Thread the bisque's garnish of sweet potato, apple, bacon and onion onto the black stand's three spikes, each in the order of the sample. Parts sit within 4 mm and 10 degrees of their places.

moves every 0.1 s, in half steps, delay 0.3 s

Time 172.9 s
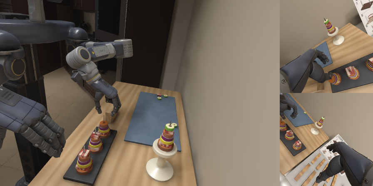C525 R450567315500600501598500517096t515488623i521606624m504606625r487607622l472604602e373569324 L477593398500600499400500501037t515479625i523427626m506427626r490459564l479461559e484538469

L552500600502468501500e507496578
L552502600502468501500e504502579
L552504600500468500500e499502576
L550506599500466500500e494502576
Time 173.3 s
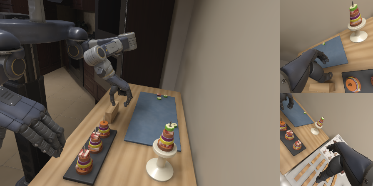C525 R450567315500600501598500517096t515488623i521606624m504606625r487607622l472604602e373569324 L489593419500600499402500479037t515479625i523427626m506427626r490459566l478461560e487533488

L550506599500464500500e491502570
L550508599501466498500e487502569
L553510598501466498500e485504563
L552512600502464501500e483504558
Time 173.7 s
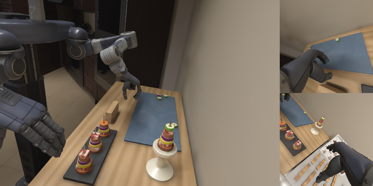C525 R450567315500600501598500517096t515488623i521606624m504606625r487607622l472604602e373569324 L501594440500600499411499455037t515479625i523427626m506427626r490460566l478461560e487533505

L552512600502464501500e486520557
L551512597500466500500
L551514597501466498500
L550518599501466498500e482512540
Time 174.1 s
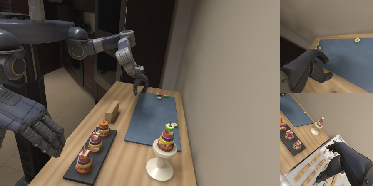C525 R450567315500600501598500517096t515488623i521606624m504606625r487607622l472604602e373569324 L512596461500600500426500433037t515479625i523427626m506427626r490460566l478461560e484534520

L550520599500466500500e483508534
L549518596500466500500
L549520596501468498500e488506521
L549522596501470498500e491504516
